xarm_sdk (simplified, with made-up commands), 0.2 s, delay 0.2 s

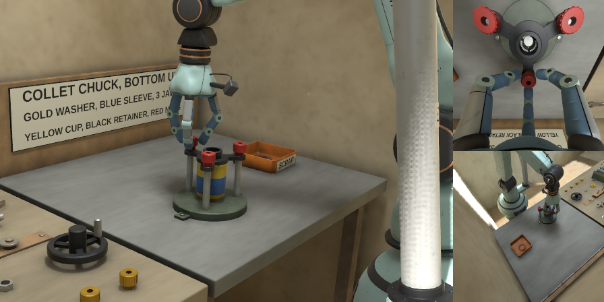R 394 109 127, 0 0 -100, 50 87 0, 30, tips 0 -23 146, 20 11 147, -19 11 146. Base. Camera -313 936 434, 57 -77 -29, -79 -61 6
arm.set_servo_cartesian([394.2, 109.2, 127.5, 179.8, -0.1, 150.3])
arm.set_gripper_position(177)
arm.move_thumb(0.0, -23.2, 146.2)
arm.move_index(19.9, 11.3, 146.9)
arm.move_middle(-19.5, 11.1, 146.1)
base.move(0.0, 0.0, 0.0)

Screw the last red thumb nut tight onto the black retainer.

arm.set_servo_cartesian([394.0, 109.3, 127.5, 179.7, 0.0, 201.4])
arm.set_gripper_position(176)
arm.move_thumb(0.0, -23.3, 146.1)
arm.move_index(19.8, 11.1, 146.9)
arm.move_middle(-18.9, 10.5, 146.0)
base.move(0.0, 0.1, 0.0)
